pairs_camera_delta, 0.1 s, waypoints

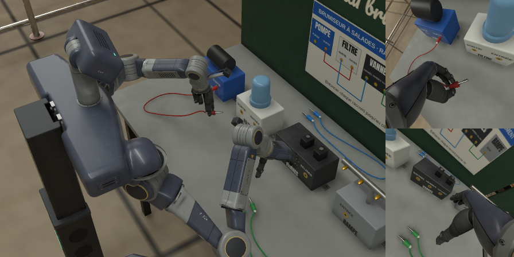R 256 122 1584, 5 72 69, 88 -36 32, 96, tips 15 -12 123, 21 106 124, 4 106 125, -13 107 122, -28 104 102. L 63 -64 1891, 15 91 40, -3 40 -91, 9, tips 15 -36 124, 24 -60 125, 6 -61 125, -10 -43 56, -22 -41 51. Base. Camera 1393, -5 -72 -69

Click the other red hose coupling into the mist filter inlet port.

R: position x=-1 y=+0 z=+0 rotation rx=+0.1 ry=+0.0 rz=+0.0 | L: position x=+51 y=+54 z=-17 rotation rx=-5.2 ry=-16.6 rz=-17.1 grip=-9 thumb thumb_x=+2 thumb_y=-15 thumb_z=-6 index index_x=-2 index_y=+9 index_z=-3 middle middle_x=+0 middle_y=+7 middle_z=-3 ring ring_x=+0 ring_y=+1 ring_z=+0 little little_x=+1 little_y=+1 little_z=+2 | base forward=+0 left=+0 turn_left=-0.1
